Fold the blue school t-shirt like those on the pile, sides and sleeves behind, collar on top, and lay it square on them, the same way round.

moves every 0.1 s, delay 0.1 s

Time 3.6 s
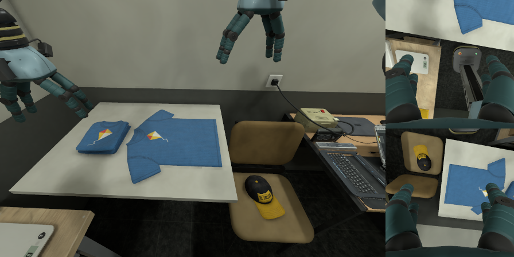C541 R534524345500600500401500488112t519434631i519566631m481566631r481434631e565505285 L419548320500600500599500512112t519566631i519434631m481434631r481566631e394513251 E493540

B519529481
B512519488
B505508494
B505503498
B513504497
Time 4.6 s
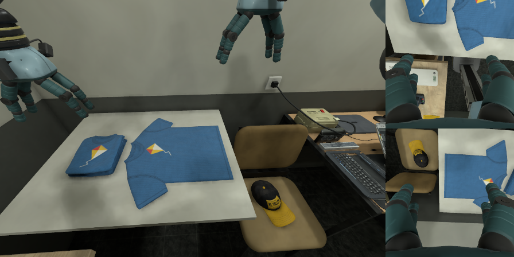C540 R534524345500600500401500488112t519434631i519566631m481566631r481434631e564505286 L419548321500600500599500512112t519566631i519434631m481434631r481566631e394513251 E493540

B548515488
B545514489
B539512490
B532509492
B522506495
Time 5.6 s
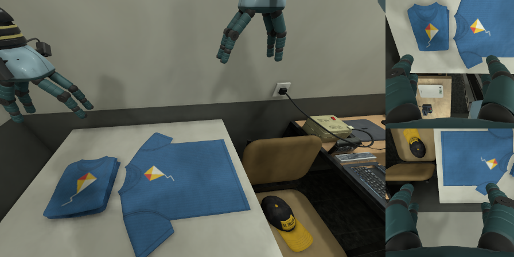C540 R534523344500600500401500488112t519434631i519566631m481566631r481434631e565505284 L419547320500600500599500512112t519566631i519434631m481434631r481566631e393513250 E493540

hold
hold
hold
hold
hold
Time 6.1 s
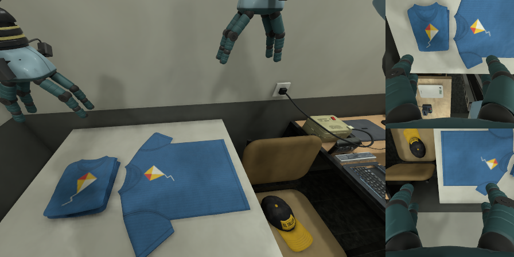C541 R534524345500600500401500488112t519434631i519566631m481566631r481434631e565505284 L419548320500600500599500512112t519566631i519434631m481434631r481566631e394512250 E493540

hold
hold
E503502
E521512
E547528
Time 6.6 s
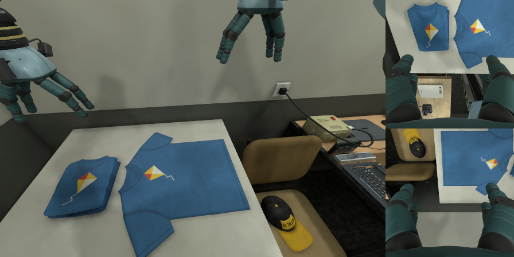C541 R534523345500600500401500489112t519434631i519566631m481566631r481434631e565505285 L419548321500600500599500511112t519566631i519434631m481434631r481566631e394512251 E493541

E567541
E568542
E547529
hold
hold
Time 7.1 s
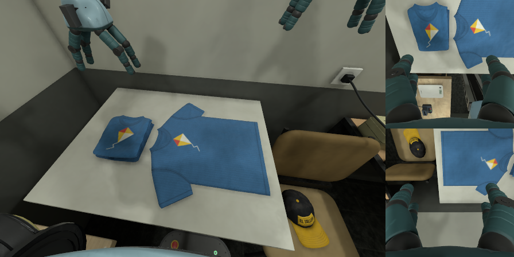C551 R565520332500600500401500517112t519434631i519566631m481566631r481434631e578501266 L449544341500600500599500483112t519566631i519434631m481434631r481566631e405509282 E510550

hold
hold
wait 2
R500507496500497500500t500506500i500494500m500494500r500506500 L502505497500503500500t500494500i500506500m500506500r500494500
R500516494500493500500t500512500i500488500m500488500r500512500 L503512496500507500500t500488500i500512500m500512500r500488500
R501524492500490500500t500512500 L504518494500510500500t500488500i500512500m500512500r500488500
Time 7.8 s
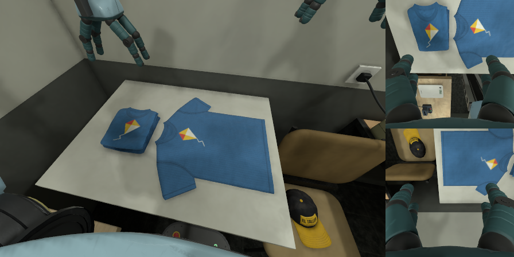C552 R569520330500600500402500519112t519435631i519565631m481565631r481435631e580501263 L452544343500600500598500479112t519565631i519435631m481435631r481565631e406509285 E511552

R501529491500488500500t500511500i500489500m500489500r500511500 L505522493500512500500t500489500i500511500m500511500r500489500
R501532490500487500500t500511500i500489500m500489500r500511500 L506525493500513500500t500489500i500511500m500511500r500489500
R500535490500485501500t500511500i500489500m500489500r500511500 L506527493500515500500t500489500i500511500m500511500r500489500
R500538489500484501500t500511500i500489500m500489500r500511500 L506529492500516500500t500489500i500511500m500511500r500489500
R500541488500483501500t500511500i500490500m500490500r500510500 L506532492500517500500t500489500i500511500m500511500r500489500
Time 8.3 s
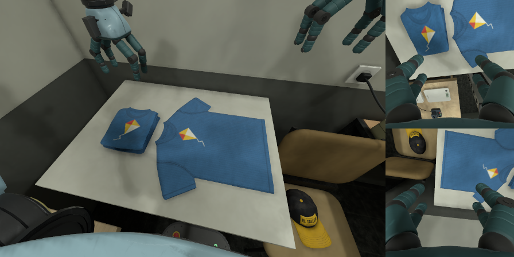C552 R569531328500600500400501503078t519454631i519548632m481548632r481452632e590502258 L454553341500600500593500464078t519546631i519452631m481452631r481548631e403512286 E511552

R500543488500482500500t500510500i500489500m500489500r500511500 L507534491500518500500t500489500i500511500m500511500r500489500e491517506
R500545487500481500500t500504500i500490500m500490500r500510500 L507535491500519499500t500496500i500510500m500510500r500490500
R500547487500481500500t500504500i500496500m500496500r500504500 L508536490500519499500t500496500i500505500m500505500r500495500
R500548487500480501500t500502499i500499499m500499499r500501499e521515493 L508537490500520499500t500497499i500503499m500503499r500497499
R500549486500479501500t500508498i500492498m500492498r500508498e519515493 L508538490500520500500t500490498i500512498m500512498r500488498
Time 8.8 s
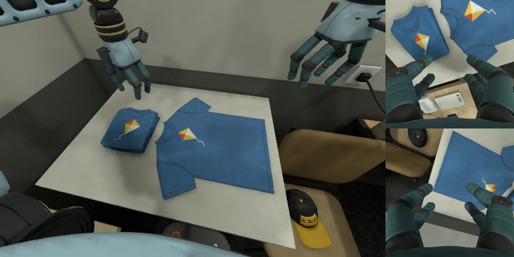C552 R569549323501600500402500478053t519465631i519534632m481534632r481466632e600507255 L457567338500600500581500442052t519534631i519466631m481466631r481534631e400518288 E511552

R500550486500479501500t500501500i500499500m500499500r500501500 L508539490500521500500t500497499i500506499m500506499r500494499
R500552485500479500500t500505500i500491499m500491499r500509499 L508540490500521500500t500502500i500499500m500499500r500501500
R500552486500478500500t500497501i500502501m500502501r500498501 L508541490500522500500i500495501m500495501r500505501
R500552486500478500500 L508541490500522499500t500503501
R500552486500478500500 L508541490500522499500e498519509
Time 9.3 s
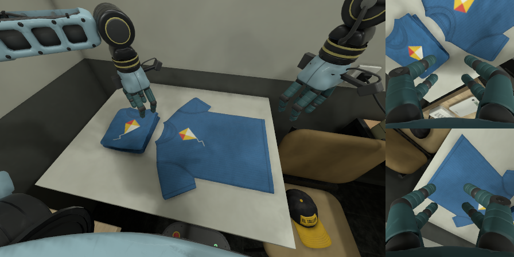C552 R569569318500600500413500451042t519471631i519529631m481529631r481471631e607514252 L460582335500600500561500421046t519532630i519470631m481470631r481530631e398524290 E511552

R500552485500478500500i500502500m500502500r500498500 L508540489501522499500
R500552485500479500500e515527502 L508540489501522500500
R500551486500479501500 L508539490501521500500
R500550486500479501500 L508539490500521500500
R500549487500480500500 L508538490500520500500
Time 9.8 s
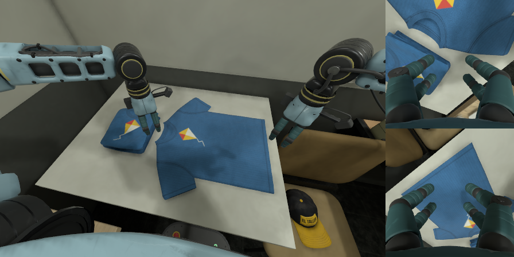C552 R569591313500600500431500427049t519468631i519532631m481532631r481468631e613523252 L463599331500600500534500406048t519532631i519468631m481468631r481532631e398530293 E511552

R499548487500480500500e509526503 L507537490500520499500
R499546487501481500500 L507535491500519499500e505518510
R500544488501482500500 L507534491500518499500e504518509
R500541488500483500500 L506532492500517500500
R500539489500484501500e505523502 L506531492500517500500
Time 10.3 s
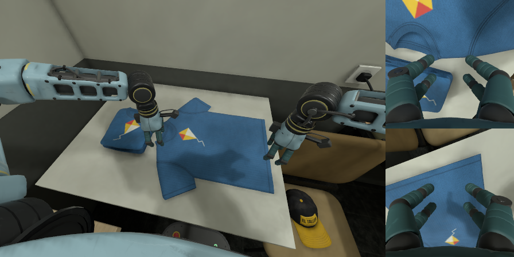C552 R569610308500600500454500411049t519468631i519533631m481533631r481467631e617533253 L466614328500600500508500400048t519532631i519468631m481468631r481532631e400536297 E511552

R500536490500485501500e505524502 L505528493500516500500
R500534490500486500500 L505526493500514499500
R500530491501487500500 L505523494501513499500
R500526492501489500500 L504520494500511500500
R500517495501492500500e501511501 L503514496
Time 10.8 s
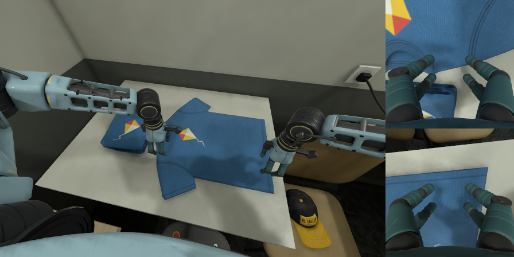C552 R569625305500600500473499404049t519468631i519533631m481533631r481467631e618541254 L468626325500600500486500401048t519532631i519468631m481468631r481532631e402540300 E511552

R500509497 L501508497500504500500
hold
R500501499500500500500
hold
hold
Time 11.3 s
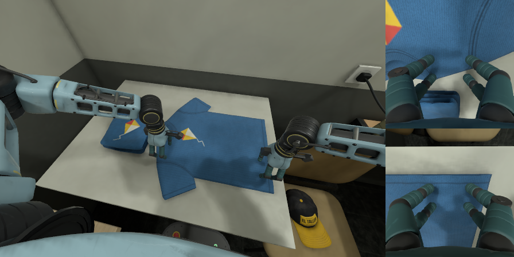C552 R569629304500600500480500402049t519468631i519533631m481533631r481467631e619544254 L469629324500600500480500402048t519532631i519468631m481468631r481532631e404542302 E511552

hold
hold
R499499498 L500499499
hold
hold
R500499499 L499499499
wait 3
R500502499 L500502499
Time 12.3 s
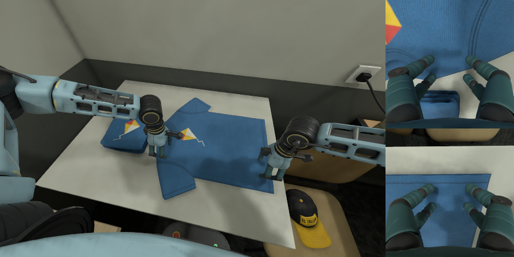C552 R569629304500600500480500402049t519468631i519533631m481533631r481467631e619544254 L469629324500600500480500402048t519532631i519468631m481468631r481532631e404542301 E511552

R500505499 L500504499e500507501
R500508499 L500507499e499510501
R500509499 L500509499e499512501
R500510499 L500510499
R499510499 L499511499
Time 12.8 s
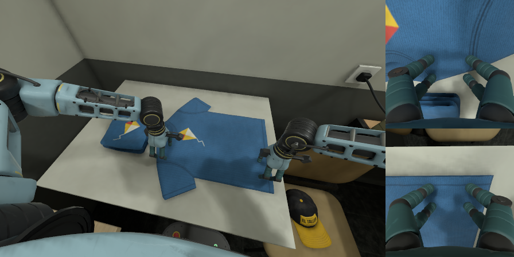C552 R569632304500600500480500402049t519468631i519533631m481533631r481467631e618544255 L469631324500600500480500402048t519532631i519468631m481468631r481532631e403544302 E511552

R499510499 L500510499
R500508500 L500509500
R500506499
R500503499
hold
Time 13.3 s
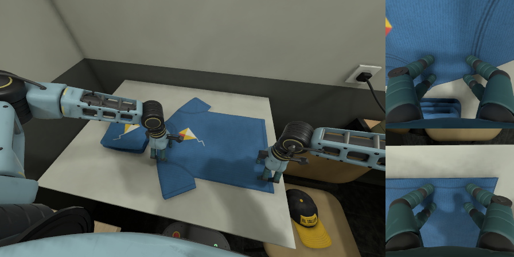C552 R569635304500600500480500402049t519468631i519533631m481533631r481468631e618546256 L469635324500600500480500402048t519532631i519468631m481468631r481532631e404546302 E511552

hold
R500503499 L500503499
R500504499 L500504499
hold
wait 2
R500502500t500505500i500495500m500495500r500505500 L500502499t500495500i500505500m500505500r500495500
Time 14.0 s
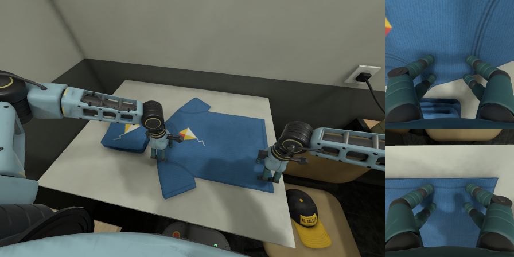C551 R569635304500600500480500402049t519467631i519532631m481532631r481467631e618546257 L470635325500600500480500402048t519532631i519468631m481468631r481532631e404546303 E511552

R500501500 L500501499
Rt500505500 L500500499r500495500
R500501499t500505500i500495500m500495500r500505500 Lt500495500i500505500m500505500r500494500
Rt500505500i500495500m500495500r500505500 Lt500495500i500505500m500505500r500494500
Rt500505500i500495500m500495500r500505500 Lt500495500i500505500m500505500r500494500
Rt500505500i500495500m500495500r500505500 Lt500495500i500505500m500505500r500494500
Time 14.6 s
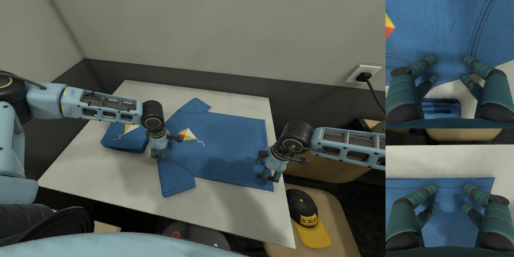C552 R569635304500600500480500402037t519473631i519527631m481527631r481472631e618546256 L469635325500600500480500402037t519526631i519473631m481473631r481525631e404546303 E511552

Rt500505500i500495500m500495500r500505500 Lt500495500i500505500m500505500r500494500
Rt500505500i500495500m500495500r500505500 Lt500495500i500505500m500505500r500494500
Rt500505500i500495500m500495500r500505500 Lt500495500i500505500m500505500r500494500
Rt500505500i500495500m500495500r500505500 L499501499t500495500i500506500m500505500r500494500
Rt500505500i500495500m500495500r500505500 Lt500495500i500506500m500505500r500494500
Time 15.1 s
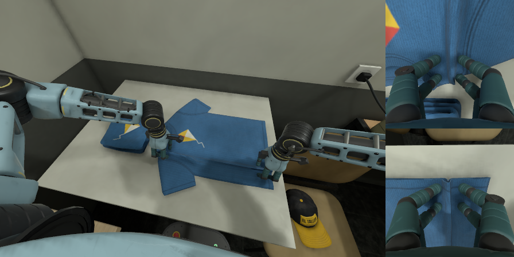C552 R569635304500600500480500402024t519480631i519521631m481521631r481479631e618546256 L469635325500600500480500402024t519519631i519479631m481479631r481517631e404546303 E511552

Rt500505500i500495500m500495500r500505500 Lt500495500i500506500m500505500r500494500
Rt500505500i500495500m500495500r500505500 Lt500495500i500506500m500505500r500494500
Rt500505500i500495500m500495500r500505500 Lt500495500i500506500m500505500r500494500
Rt500505500i500495500m500495500r500505500 Lt500495500i500506500m500505500r500494500
Rt500505500i500496500m500495500r500505500 Lt500495500i500506500m500505500r500494500
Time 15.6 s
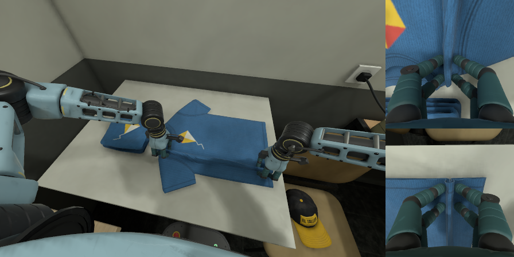C552 R569635304500600500480500402011t519487631i519514631m481515631r481486631e618546256 L469635325500600500480500402010t519512631i519486631m481485631r481509632e404546302 E511552

Rt500505500i500496500m500495500r500505500 Lt500495500i500506500m500505500r500494500
Rt500505500i500495500m500495500r500505500 Lt500495500i500506500m500506500r500493500
Rt500506500m500495500r500505500 Lt500494499i500507499m500506499r500494499
Rt500506500i500494500m500495500r500505500 Lt500493499i500502499m500503499r500496498
Rt500501499i500498499m500494499r500506499 Lt500492496i500513494m500513494r500486493
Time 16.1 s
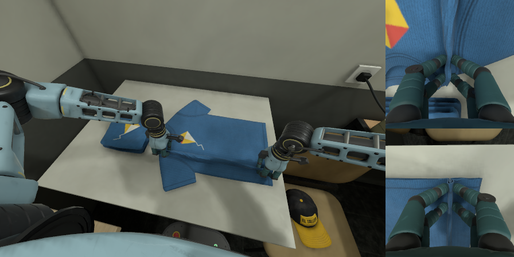C552 R569635304500600500480500402003t519492632i519511632m481510632r481491632e618546256 L469634325500600500480500402002t519507632i519489633m481487633r481505633e404546303 E511552

Ri500498499m500493499r500507499 Lt500481489i500529483m500529484r500471481
Rt500503498i500496498m500496498r500504498 Lt500473482i500542470m500541471r500460468
Rt500515493i500480491m500481490r500519490 Lt500471480i500544466m500543467r500458463
Rt500525487i500467480m500467478r500533478
Rt500531479i500458467m500458466r500542466
R500500499i500458468m500459467 L500499499
R500495499 L500495499
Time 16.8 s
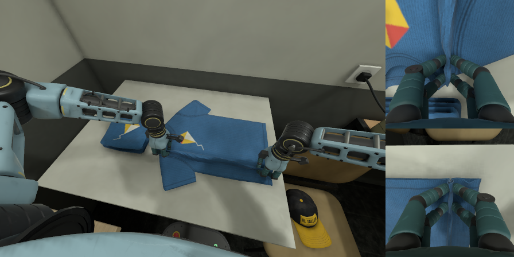C552 R569635304500600500480500402000t518493632i519510631m481509632r481492632e618546256 L469634325500600500480500402000t519506631i519490632m481488632r481504632e404546303 E511552

R501490501r500541467 L500490501
R501484503i500459468 L500484503
R502479505 L500479506
R503475508t500530480 L500475509
R504473511 L501473512
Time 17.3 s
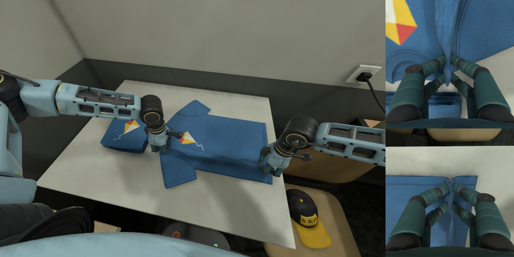C552 R569629305500600500480500402000t518493632i519510631m481509632r481492632e618544255 L469629326500600500480500402000t519506631i519490632m481488632r481504632e403545302 E511552

R505470516 L502470516
R506467519e495486505 L503467520e505486501
R506465523 L504465523
R506464526 L504464526
R506464528 L505464528
